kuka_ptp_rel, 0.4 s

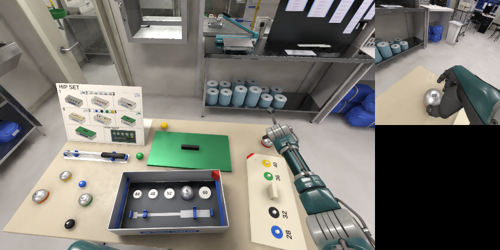R joints 45 21 -44 62 5 -63 99, 737 -194 61, 36 24 -90, 54 -84 -1, 40, tips 15 9 124, 15 85 126, 6 44 74, -10 40 66, -21 39 59. Torso joints 774. Base. Camera 129 25 694, 62 24 -74, 36 -93 0

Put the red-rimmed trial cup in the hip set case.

PTP_REL {A1 -0.20, A2 -1.06, A3 -0.03, A4 -2.77, A5 -1.00, A6 1.86, A7 0.84}
GRIP(48.8)
SET_thumb({thumb_x 0.0, thumb_y -6.1, thumb_z 0.0})
SET_index({index_x 0.0, index_y 5.8, index_z 0.0})
